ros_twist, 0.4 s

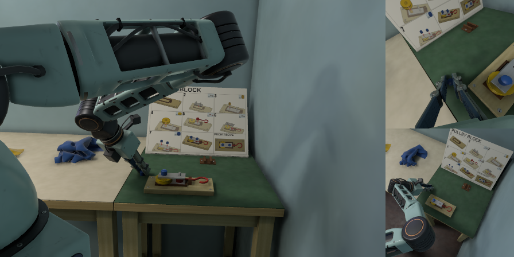R 529 227 25, 66 4 -75, 7 -100 0, 17. Base. Camera -37 -305 364, 83 50 -25, 53 -85 4

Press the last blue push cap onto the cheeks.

twist: {linear: {x: 0.000, y: -0.017, z: 0.097}, angular: {x: 0.00, y: 0.00, z: 0.00}}
gripper: {position: 0.010}
cmd_vel: {linear: {x: 0.000, y: 0.000}, angular: {z: 0.000}}
